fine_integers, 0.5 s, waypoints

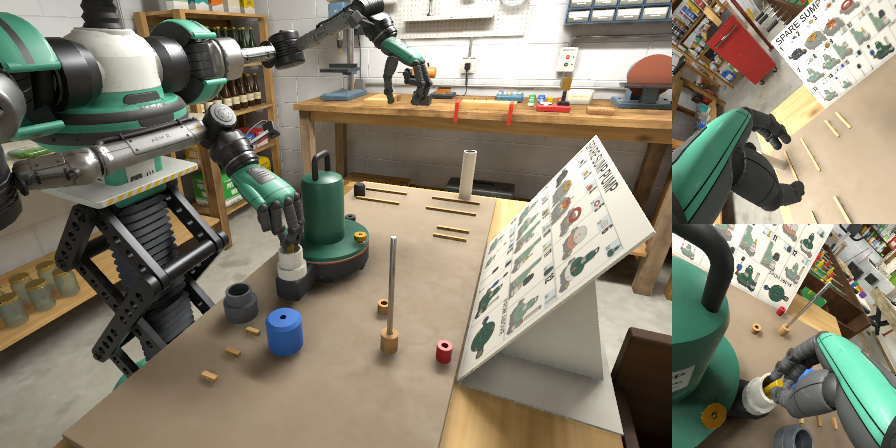R 469 -88 947, 12 1 -99, 96 -27 11, 0, tips 16 38 124, 25 56 126, 6 50 125, -10 43 56, -22 42 51. L 549 345 1125, 1 -1 -100, -100 10 -1, 49, tips 16 -15 124, 24 -79 125, 6 -79 125, -10 -40 66, -21 -39 60. Base. Camera 793 -582 1254, -38 82 -43, 91 41 -3
46882,-8826,94656,24507,18607,1596,13,1588,3790,12421,2486,5650,12584,636,4955,12509,-1006,4295,5580,-2203,4192,5074,54899,34488,112477,-21090,23239,-165,4927,1554,-1467,12419,2358,-7884,12523,641,-7905,12544,-1003,-4004,6586,-2144,-3922,5960,0,0,0

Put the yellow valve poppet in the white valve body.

46887,-8854,94231,24503,18596,1616,411,1602,3520,12419,2505,5885,12592,622,5198,12487,-1022,4321,5572,-2147,4143,5102,54903,34499,112471,-21090,23241,-166,4924,1553,-1447,12415,2338,-7851,12513,638,-7899,12548,-1009,-4055,6535,-2121,-3924,5965,0,1,1
